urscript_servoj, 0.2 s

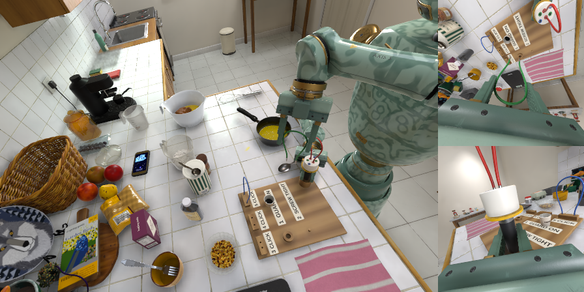R joints 50 20 -82 103 -37 -28 -83, 467 126 75, 57 82 0, 82 -57 0, 23. L joints 133 16 -109 75 142 -121 142, 563 153 332, 28 32 -90, -76 65 -1, 60. Torso joints 343. Base. Camera 761 453 736, -3 -66 -75, -96 22 -16
servoj([0.8760, 0.3553, -1.4307, 1.7917, -0.6459, -0.4832, -1.4525]) # right
rq_move(203) # right
servoj([2.3235, 0.2859, -1.8983, 1.3061, 2.4782, -2.1152, 2.4838]) # left
rq_move(117) # left
set_torso([0.343])
set_base([0.000, 0.000, 0.0000])

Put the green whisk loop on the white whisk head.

servoj([0.8785, 0.3565, -1.4332, 1.7937, -0.6406, -0.4856, -1.4544]) # right
rq_move(255) # right
servoj([2.4723, 0.2046, -2.0040, 1.2867, 2.7157, -2.1996, 2.6894]) # left
rq_move(140) # left
set_base([0.000, 0.000, 0.0001])
